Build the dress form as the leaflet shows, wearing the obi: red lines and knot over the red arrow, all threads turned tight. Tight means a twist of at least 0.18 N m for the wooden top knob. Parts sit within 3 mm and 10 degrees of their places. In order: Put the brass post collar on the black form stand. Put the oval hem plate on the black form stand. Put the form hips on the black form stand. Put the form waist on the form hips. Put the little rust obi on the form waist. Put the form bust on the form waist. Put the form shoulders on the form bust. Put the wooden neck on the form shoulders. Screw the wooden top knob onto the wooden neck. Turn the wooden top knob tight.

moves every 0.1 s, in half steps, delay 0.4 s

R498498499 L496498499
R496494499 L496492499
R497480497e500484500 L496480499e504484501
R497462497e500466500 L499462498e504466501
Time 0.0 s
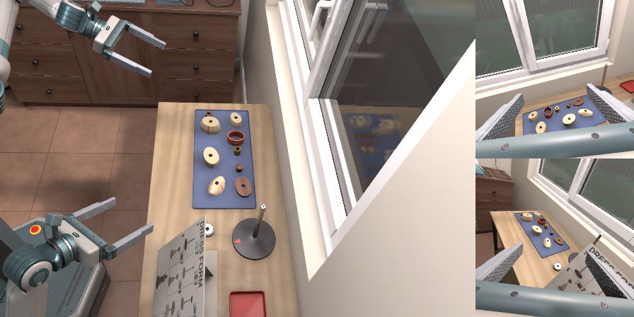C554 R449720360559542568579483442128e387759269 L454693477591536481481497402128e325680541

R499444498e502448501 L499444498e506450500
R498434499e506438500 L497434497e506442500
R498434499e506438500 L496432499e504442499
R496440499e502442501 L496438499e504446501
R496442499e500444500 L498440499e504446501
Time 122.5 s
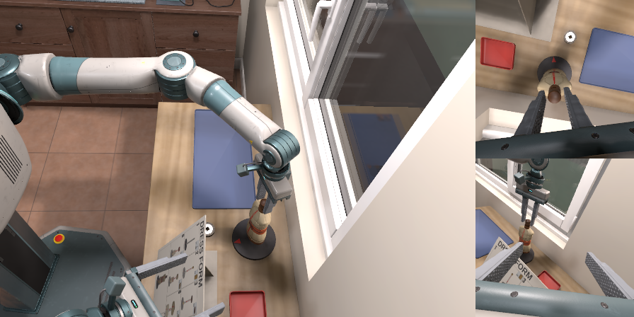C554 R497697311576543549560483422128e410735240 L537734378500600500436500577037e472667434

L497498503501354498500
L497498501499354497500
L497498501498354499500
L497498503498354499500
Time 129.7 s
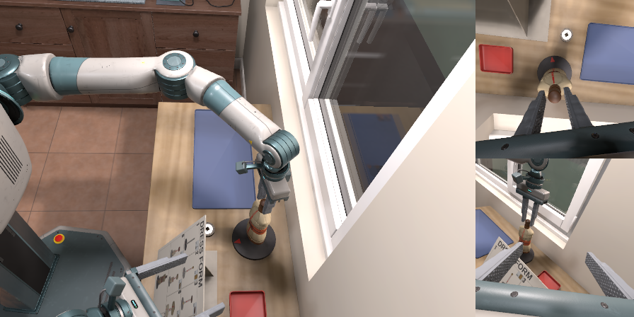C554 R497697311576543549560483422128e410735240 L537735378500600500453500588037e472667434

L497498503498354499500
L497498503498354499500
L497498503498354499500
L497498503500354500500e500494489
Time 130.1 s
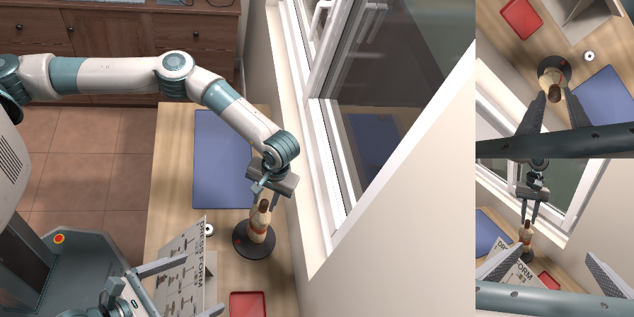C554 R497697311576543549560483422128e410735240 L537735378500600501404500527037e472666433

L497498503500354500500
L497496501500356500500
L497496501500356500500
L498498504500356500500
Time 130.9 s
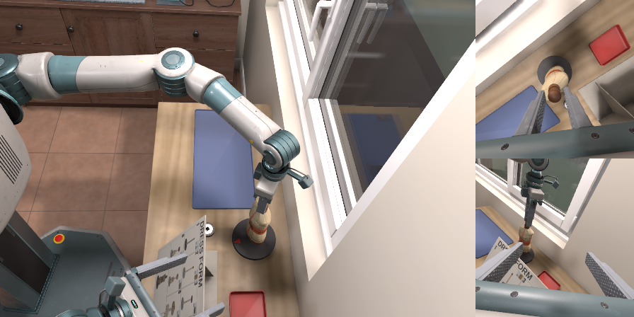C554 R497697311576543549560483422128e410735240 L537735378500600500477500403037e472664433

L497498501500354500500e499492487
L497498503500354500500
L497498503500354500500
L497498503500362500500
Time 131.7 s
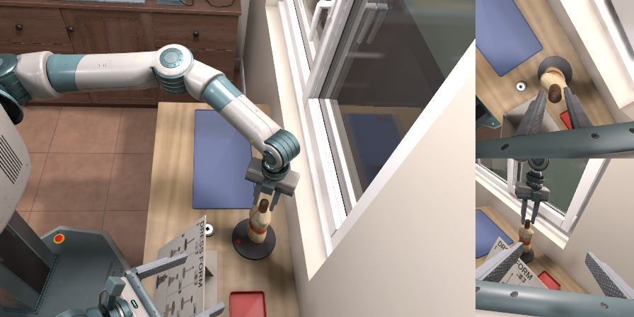C554 R497697311576543549560483422128e410735240 L537735378500600500598500482037e472661433

hold
L497498503500500500463
hold
hold
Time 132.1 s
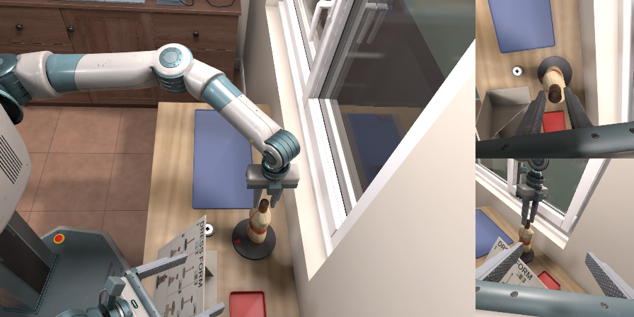C554 R497697311576543549560483422128e410735240 L537735378500600500600500507037e472660432

hold
L497498503500508500500
L497498503500544500500
L497498503500588500500
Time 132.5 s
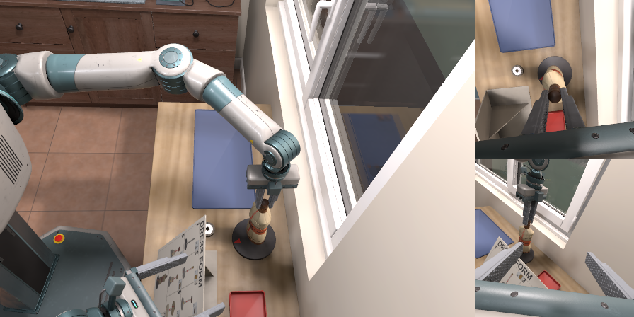C554 R497697311576543549560483422128e410735240 L537735378500600500600500507024e472660432

L497498503500622500500
L497498503500638500500
L497498503500644500500
L497498503500646500500
L497498503500646500500
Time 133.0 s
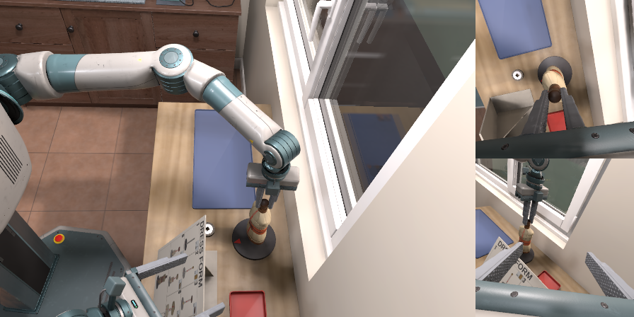C554 R497697311576543549560483422128e410735240 L537735378500600500598500479024e472661433

L497498503500644500500
L497498503500644500500
L497498503500646500500
L497498503500646500500
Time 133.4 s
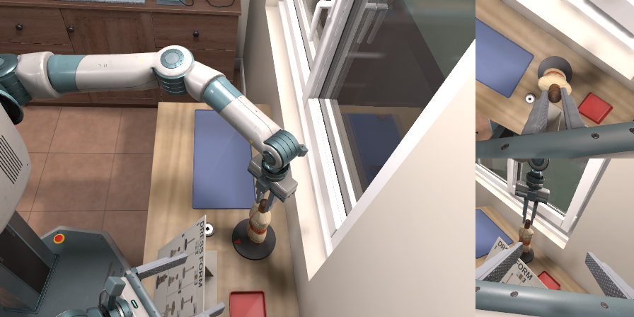C554 R497697311576543549560483422128e410735240 L537735378500600500544500410024e472663433

L497498503500646500500
L497498503500646500500
L497498503500646500500
L497498503502646501500
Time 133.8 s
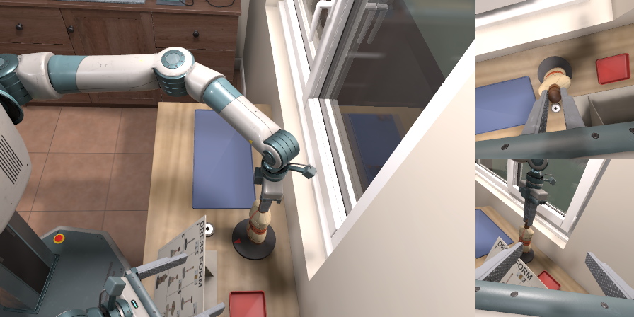C554 R497697311576543549560483422128e410735240 L537735378500600500476500403024e472664434

L497498503502646501500
L497498503500646500500
L497498503500646500500
L497498503500644500500
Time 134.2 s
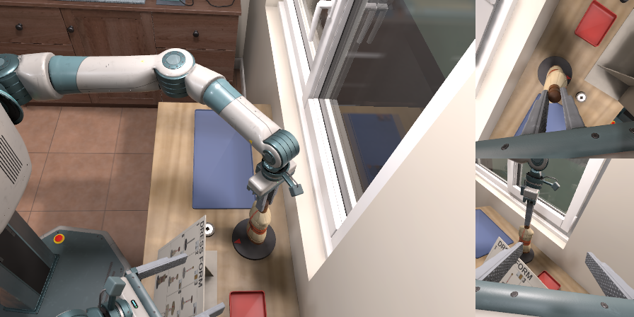C554 R497697311576543549560483422128e410735240 L537735378500600500413500451024e472666434

L497498503500644500500
L497498503500646500500
L497498503500646500500
L497498503500646500500
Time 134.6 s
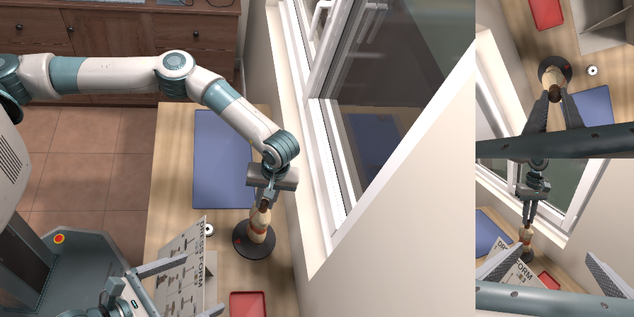C554 R497697311576543549560483422128e410735240 L537735378500600500404500529024e472667434

L497498503500646500500
L497498503500646500500
L497498503500638500500
L497498503500600500500
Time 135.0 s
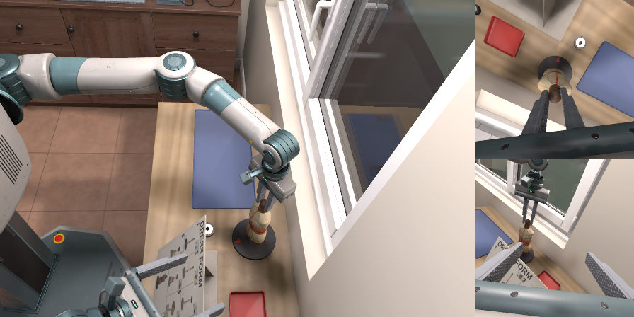C554 R497697311576543549560483422128e410735240 L537735378500600500464500593024e472668434

L497498503500558500500
hold
hold
hold
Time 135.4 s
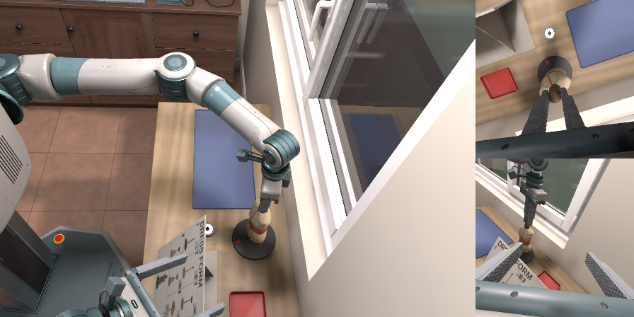C554 R497697311576543549560483422128e410735240 L537735378500600500537500593024e472669434

hold
L497498503500500500513
hold
hold
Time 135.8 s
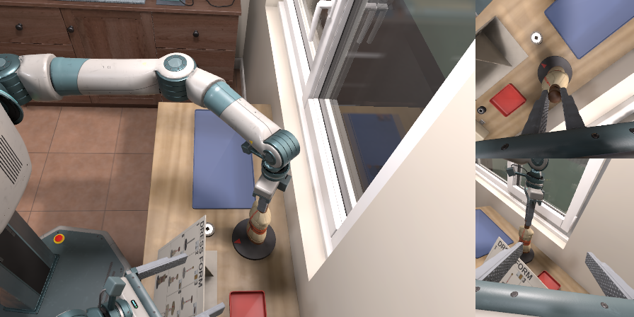C554 R497697311576543549560483422128e410735240 L537735378500600500547500588024e472669434

hold
L497498501500476500500e501496487
L497498501500432500500
L497498503501392498500
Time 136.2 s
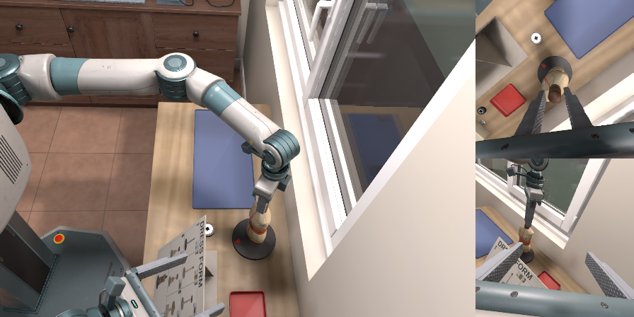C554 R497697311576543549560483422128e410735240 L537735378500600500547500588037e472669434

L497498503500368500500
L497498503500358500500
L497496503500356500500
L497496501500354500500
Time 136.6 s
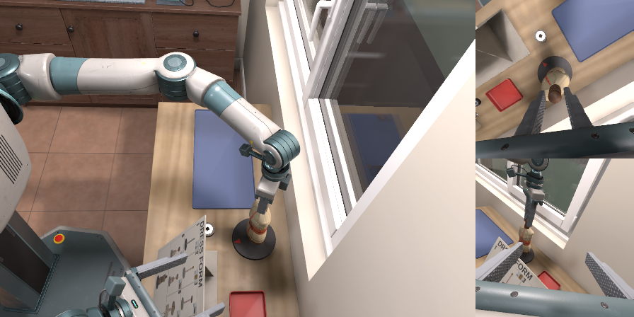C554 R497697311576543549560483422128e410735240 L537735378500600500520500598037e472668434

L497496503500354500500
L497498503498354499500
L497498503498354499500
L498500504500354500500
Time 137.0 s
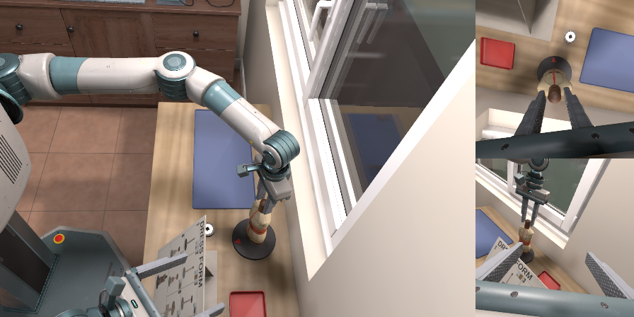C554 R497697311576543549560483422128e410735240 L537735378500600500436499577037e472667434

L498498504500354500500e498490488
L497498501500356500500
L497498501500356500500
L497498501500356500500
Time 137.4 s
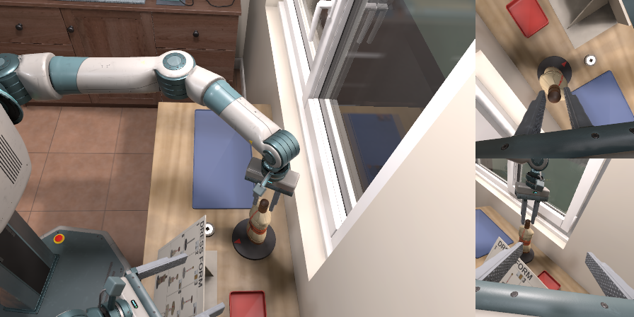C554 R497697311576543549560483422128e410735240 L537735378500600500401500517037e472667434

L497498503501354498500
L497498503501354498500
L497498503498354499500
L497498501498354499500
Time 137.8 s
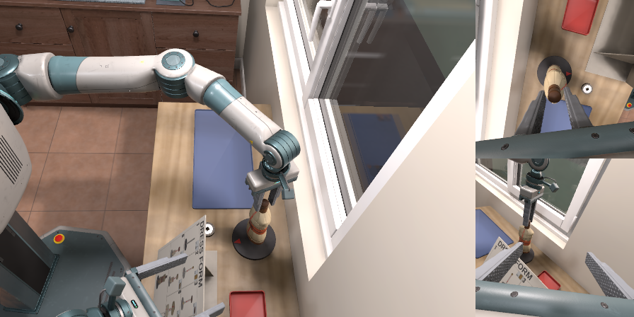C554 R497697311576543549560483422128e410735240 L537735378499600500419500441037e472665433

L497498503500354500500
L497498503500354500500
L497498503500354500500
L497498501500354500500
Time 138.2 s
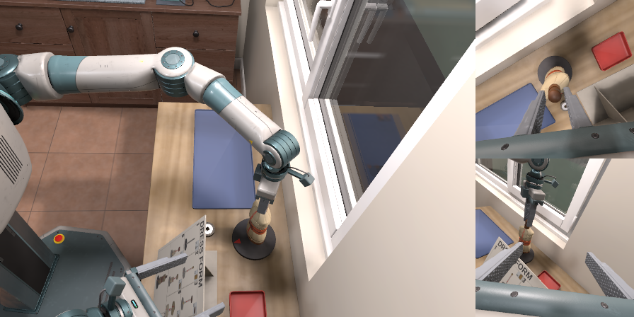C554 R497697311576543549560483422128e410735240 L537735378500600500498500400037e472664434

L497498501500356500500
L499498502500356500500
L498496504500356500500
L497496503500378500500
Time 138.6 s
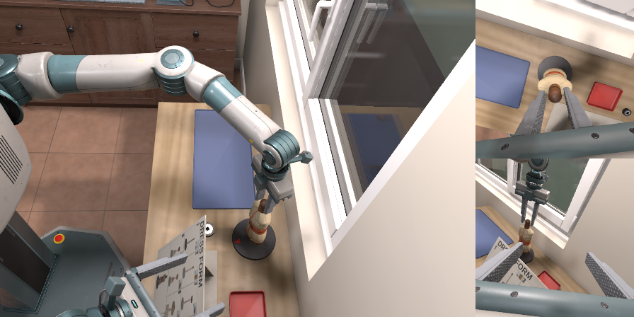C554 R497697311576543549560483422128e410735240 L537735378500600500564500423037e472663433

L497498503500422500500
L497498503500462500500
L497498501
hold
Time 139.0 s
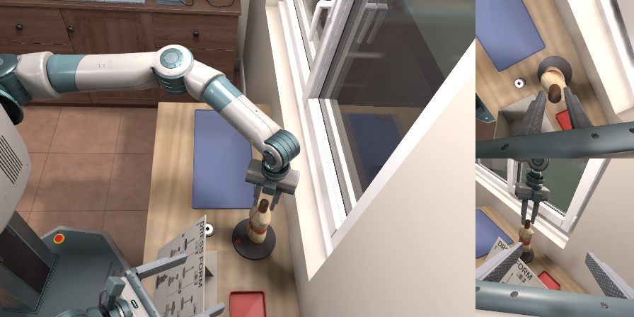C554 R497697311576543549560483422128e410735240 L537735378500600500600500497037e472661433

hold
L497498503500500500463
hold
hold
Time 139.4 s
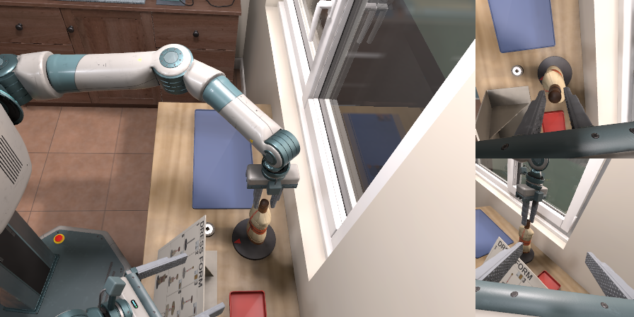C554 R497697311576543549560483422128e410735240 L537735378500600500600500507037e472661433

hold
L497498503500524500500
L497500503500568500500
L497500503500608500500
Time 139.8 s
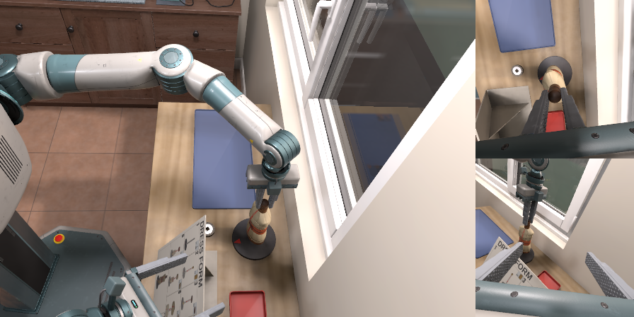C554 R497697311576543549560483422128e410735240 L537735378500600500600500507024e472661433

L497500503500632500500
L497500503500640500500
L497500503500644500500
L497500503500646500500
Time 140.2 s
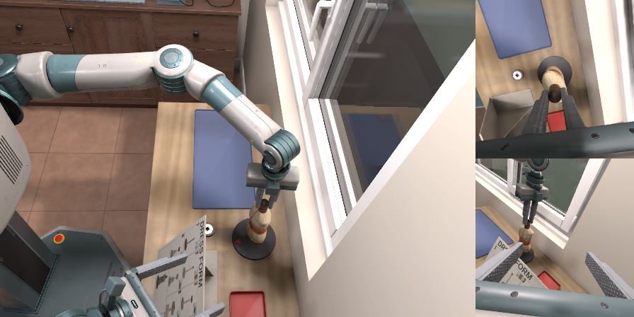C554 R497697311576543549560483422128e410735240 L537735378500600500598500478024e472662433

L497500503500646500500
L497500503500646500500
L497500503500646500500
L497500503500646500500
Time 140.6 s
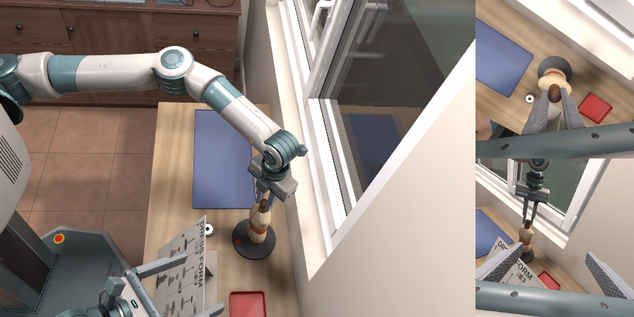C554 R497697311576543549560483422128e410735240 L537735378500600500554500416024e472663433

L497500503500646500500
L497500503500644500500e501506492
L497500503500644500500
L497500503500646500500
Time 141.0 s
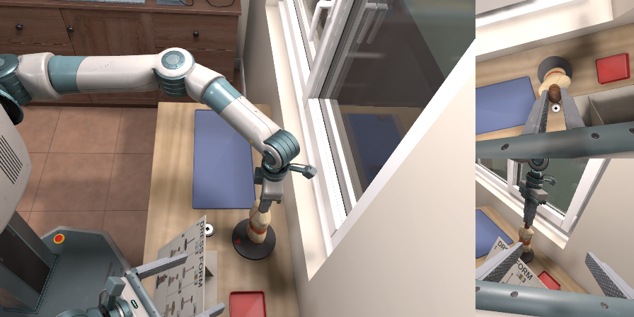C554 R497697311576543549560483422128e410735240 L537735378500600500475500403024e472665434

L497500503500646500500
L497500503500646500500
L497500503500646500500
L497500503500646500500
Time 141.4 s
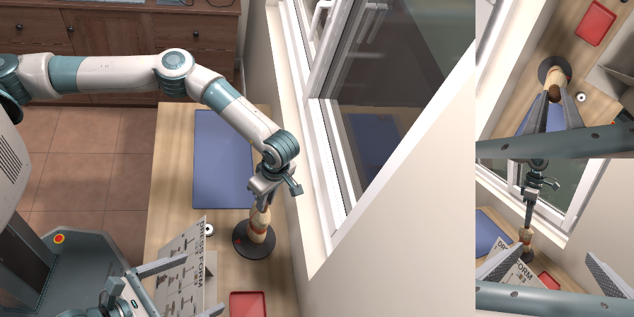C554 R497697311576543549560483422128e410735240 L537735378500600500413500451024e472665434

L497498503500646500500
L497498503500646500500
L497500503500646500500
L497500503500646500500
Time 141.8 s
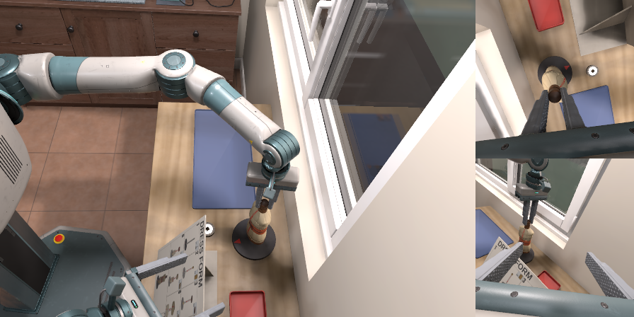C554 R497697311576543549560483422128e410735240 L537735378500600500404500529024e472666434

L497500503501644498500
L497500503501644498500
L497500503500646500500
L497498503502622501500
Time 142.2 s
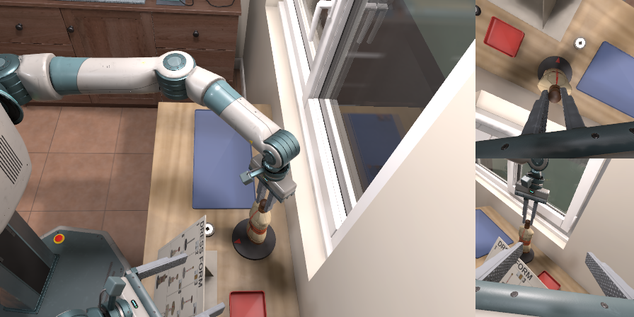C554 R497697311576543549560483422128e410735240 L537735378500600500455500589024e472667434

L497498503502578501500
L497498503500538500500
hold
hold
